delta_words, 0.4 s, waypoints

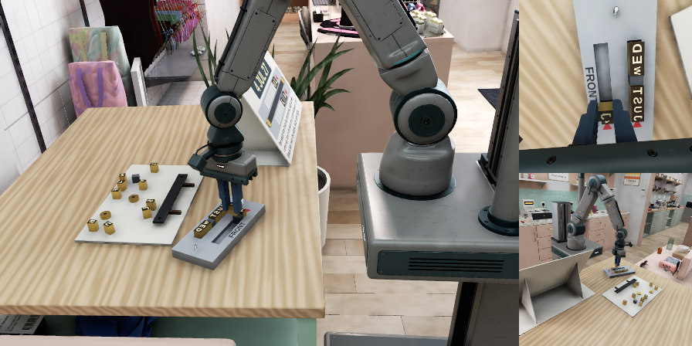R -93 561 856, 0 100 0, -88 0 48, 17. Base. Camera 629, -3 49 87, 100 6 0

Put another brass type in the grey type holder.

R down 3 tipaway 0 close 7 B500500500
